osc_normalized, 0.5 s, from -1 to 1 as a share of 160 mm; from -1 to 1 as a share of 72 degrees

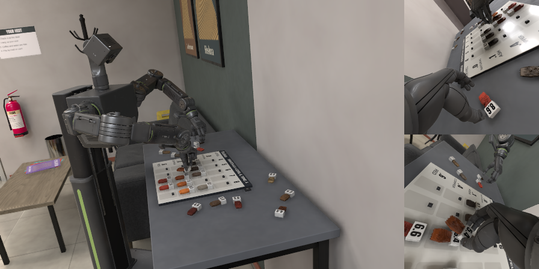R 408 -11 49, 0 -1 -100, -10 99 -1, 23, tips 13 20 104, 19 56 105, 4 55 105, -8 36 47, -18 35 43. L 340 325 50, 0 0 -100, -78 62 0, 52, tips 13 -7 104, 19 -72 105, 5 -71 105, -8 -34 55, -18 -33 50. Base. Camera 930 -1168 602, -34 89 -31, 94 32 -11

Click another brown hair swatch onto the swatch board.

[-0.177, 0.220, -0.094, 0.000, -0.001, 0.236, 0.82, -0.011, -0.002, 0.001, 0.000, 0.000, 0.000, 0.000, 0.008, 0.002, 0.000, 0.000, 0.000, 0.000, 0.000, 0.000, -0.183, 0.316, -0.094, 0.001, 0.004, 0.045, -0.30, 0.000, 0.000, 0.000, 0.000, 0.000, 0.000, 0.000, 0.000, 0.000, 0.000, 0.000, 0.000, 0.000, 0.000, 0.000, 0.000, 0.000, 0.000]
